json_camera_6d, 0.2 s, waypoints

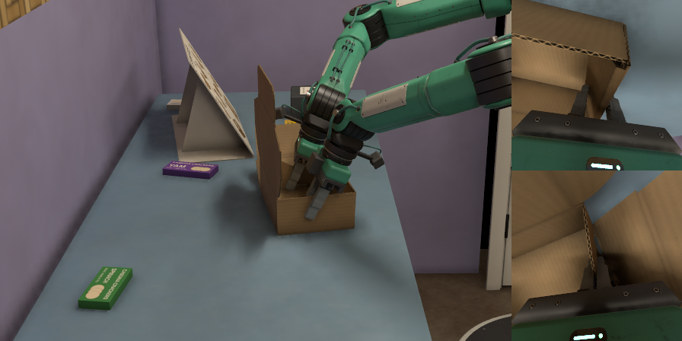R 81 31 1876, -37 86 36, 7 -37 93, 3. L 109 78 1666, -41 85 33, 14 41 -90, 29. Base. Camera 727, -4 -93 -36
{"right": {"position": [0.081, 0.031, 1.876], "rotation": [-0.928, -0.364, -0.077, 0.067, -0.365, 0.929], "gripper": 0.003}, "left": {"position": [0.109, 0.078, 1.666], "rotation": [0.900, 0.325, 0.290, 0.141, 0.413, -0.900], "gripper": 0.029}, "base": [0.000, 0.000, 0.000]}

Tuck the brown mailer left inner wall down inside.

{"right": {"position": [0.083, 0.050, 1.885], "rotation": [-0.925, -0.372, -0.081, 0.064, -0.363, 0.930], "gripper": 0.003}, "left": {"position": [0.108, 0.091, 1.665], "rotation": [0.905, 0.333, 0.265, 0.136, 0.365, -0.921], "gripper": 0.028}, "base": [0.000, 0.000, 0.000]}
